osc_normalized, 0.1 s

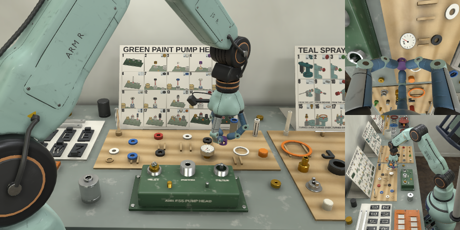R 364 -368 76, 1 -1 -100, 83 -56 2, 18, tips 0 -18 133, 14 8 133, -15 8 133. Base. Camera -334 -246 501, 89 3 -45, 3 -100 0

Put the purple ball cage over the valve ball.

[-0.073, 0.126, 0.036, 0.000, 0.000, 0.000, 0.96, 0.000, 0.000, 0.000, 0.000, 0.000, 0.000, 0.000, 0.000, 0.000, 0.000, 0.000, 0.000]
